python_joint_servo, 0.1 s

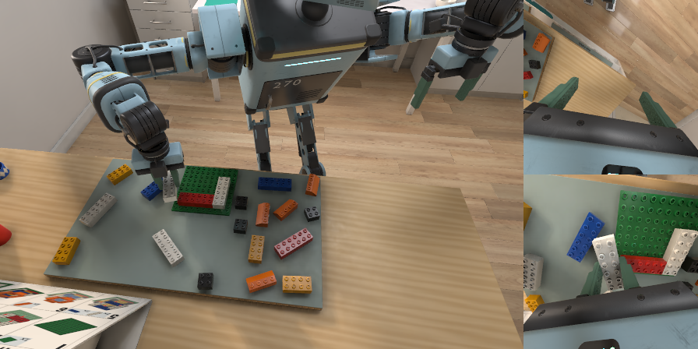R joints 83 92 -47 121 93 -93 31, 380 -459 82, 0 0 -100, 2 100 0, 30. L joints 150 44 -87 106 117 -106 66, 448 206 280, 0 0 -100, 0 100 0, 110. Torso joints 334. Base. Camera 889 -331 683, -61 15 -77, 24 97 0
right.servo_j([1.443, 1.600, -0.818, 2.115, 1.618, -1.619, 0.547])
right.gripper.move(0.030)
left.servo_j([2.621, 0.767, -1.510, 1.843, 2.034, -1.849, 1.154])
left.gripper.move(0.110)
torso.move(0.334)
base.move(0.000, 0.000, 0.000)

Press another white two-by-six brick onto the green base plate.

right.servo_j([1.431, 1.620, -0.814, 2.250, 1.638, -1.596, 0.839])
right.gripper.move(0.020)
